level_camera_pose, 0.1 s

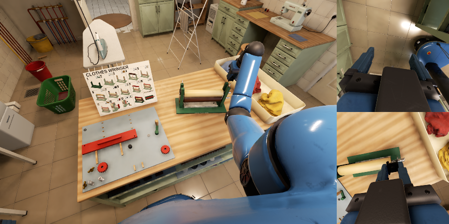R 377 532 676, -1 93 37, 100 0 3, 29. L -729 782 -37, 0 100 0, 94 0 35, 94. Base. Head -21 52. Camera 1624, 0 79 61, 100 0 0
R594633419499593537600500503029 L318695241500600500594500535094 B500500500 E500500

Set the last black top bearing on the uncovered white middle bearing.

R594634419499593538600500503020 L318696241 E499500
